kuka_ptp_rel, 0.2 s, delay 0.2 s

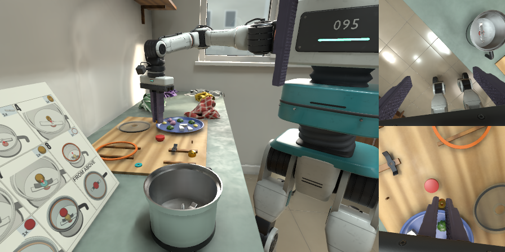R joints 79 105 -89 114 89 -80 3, 284 -520 85, 0 0 -100, 11 -99 0, 14. L joints 109 16 -84 80 -74 104 -112, 466 45 301, 0 0 -100, 0 -100 0, 128. Torso joints 380. Base. Camera 786 82 334, -71 -62 -33, -66 75 1

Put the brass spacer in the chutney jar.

R: PTP_REL {A1 0.13, A2 -8.71, A3 2.31, A4 0.39, A5 -0.33, A6 -2.77, A7 9.02}
R: GRIP(10.4)
